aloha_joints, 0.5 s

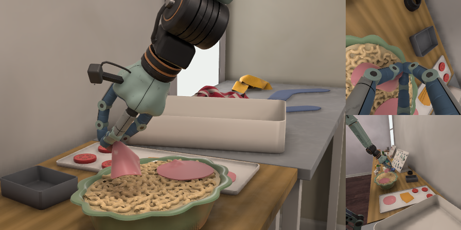R joints -27 23 123 -111 22 -166, 497 180 171, 62 -2 -78, 36 -88 31, 1, tips 0 -8 147, 6 2 148, -9 6 148. Torso joints 282. Base. Camera 67 826 385, 42 -88 -23, -90 -43 0
[-0.480, 0.394, 2.154, -1.931, 0.387, -2.901, 0.00, 0.000, -0.008, 0.147, 0.006, 0.002, 0.148, -0.009, 0.006, 0.148, 0.282, 0.000, 0.000, 0.000]

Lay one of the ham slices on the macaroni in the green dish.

[-0.572, 0.409, 2.211, -1.959, 0.458, -2.783, 0.00, 0.000, 0.000, 0.143, -0.004, -0.002, 0.142, 0.001, -0.001, 0.142, 0.282, 0.000, 0.000, 0.000]
